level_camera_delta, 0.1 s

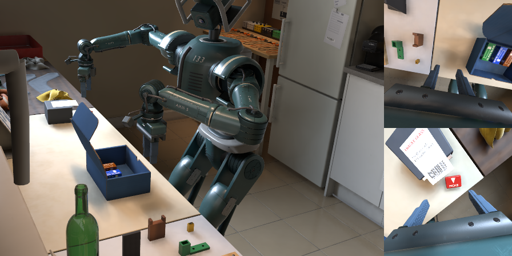R -447 709 2097, 1 100 0, 1 0 100, 96. L -88 639 1308, 0 100 0, -48 0 88, 40. Base. Camera 1602, 2 38 92, 100 -6 0

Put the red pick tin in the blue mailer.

R492521524500508500500 L500500500
